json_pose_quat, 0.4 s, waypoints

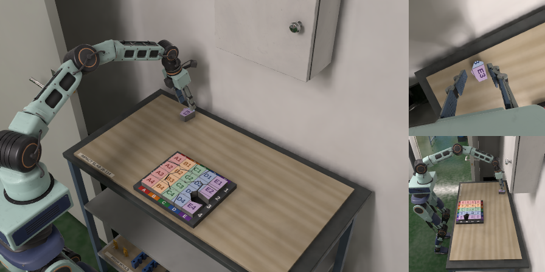R 771 16 910, 26 -4 -97, -18 -98 0, 60. Base. Camera -402 -1083 2094, 58 50 -65, 63 -77 -3
{"arm": {"position": [0.771, 0.016, 0.910], "rotation": [0.010, 0.987, -0.089, 0.131], "gripper": 0.060}, "base": [0.000, 0.000, 0.000]}

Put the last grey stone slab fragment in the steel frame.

{"arm": {"position": [0.771, 0.016, 0.883], "rotation": [0.009, 0.987, -0.089, 0.133]}}
